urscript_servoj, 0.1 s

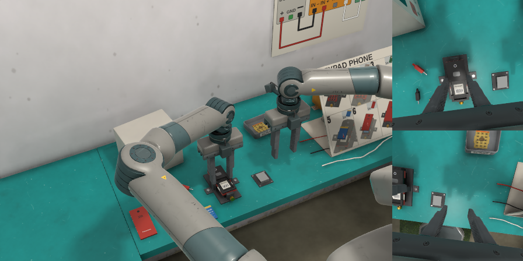R joints 100 22 -96 89 -80 88 -118, 643 -76 95, 0 0 -100, 7 -100 0, 56. L joints 103 26 -108 89 102 -78 64, 660 131 45, 1 0 -100, 7 -100 0, 47. Torso joints 570. Camera -277 481 1097, 73 -22 -65, -33 -94 -6
servoj([1.7497, 0.3869, -1.6689, 1.5490, -1.4050, 1.5403, -2.0588]) # right
rq_move(144) # right
servoj([1.7985, 0.4544, -1.8919, 1.5496, 1.7765, -1.3551, 1.1147]) # left
rq_move(161) # left
set_torso([0.570])

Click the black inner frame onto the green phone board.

servoj([1.7492, 0.3849, -1.6688, 1.5426, -1.4037, 1.5418, -2.0633]) # right
servoj([1.7885, 0.4531, -1.8953, 1.5464, 1.7735, -1.3493, 1.1122]) # left
rq_move(181) # left
set_torso([0.569])
